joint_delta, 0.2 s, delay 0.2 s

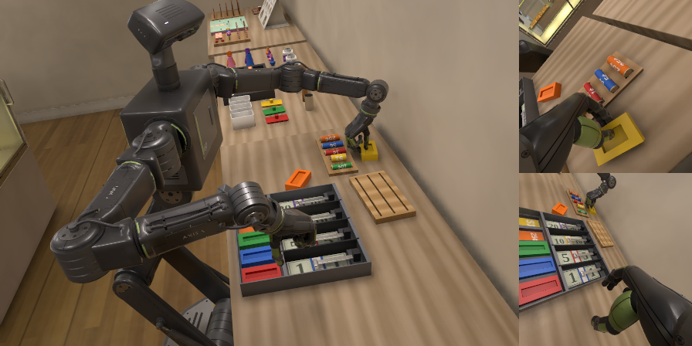R joints 92 97 -88 122 109 -60 -31, 352 -343 182, 1 0 -100, 63 78 0, 59, tips 15 10 124, 24 84 125, 7 84 126, -10 40 66, -21 39 59. L joints 74 38 -80 52 87 -102 -163, 530 362 28, 27 1 -96, 96 5 27, 8, tips 15 -35 125, 23 -58 126, 6 -58 125, -9 -40 62, -21 -40 56. Torso joints 453. Base. Camera 469 -1063 847, -19 83 -53, 98 14 -12

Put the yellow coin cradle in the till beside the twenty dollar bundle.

R500500500500500500500499t500500500i500500500m500500500r500500500l500500500 L502500501498501496498493t503472488i498515494m499513494r500500496l500500497
